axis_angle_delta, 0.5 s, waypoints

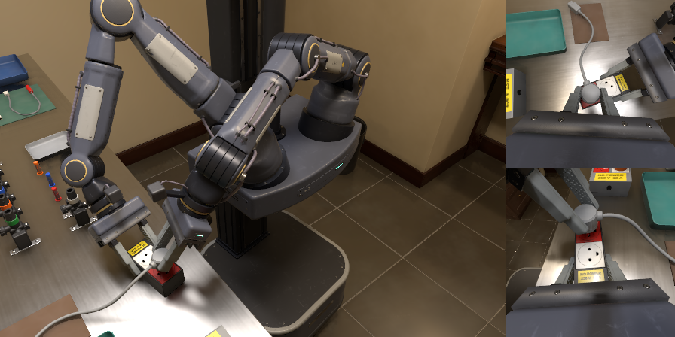R 111 -516 23, 73 6 -68, 8 -100 0, 52. L 168 -509 80, -20 -54 -82, -94 34 0, 35. Camera 643 -735 702, -55 54 -64, 70 71 0

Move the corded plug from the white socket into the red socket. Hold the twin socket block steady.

right position: 0.0 0.1 -0.6; rotation: 0.60 0.76 0.24 0.5; gripper: 4.2
left position: 0.0 0.0 -0.9; gripper: 0.0
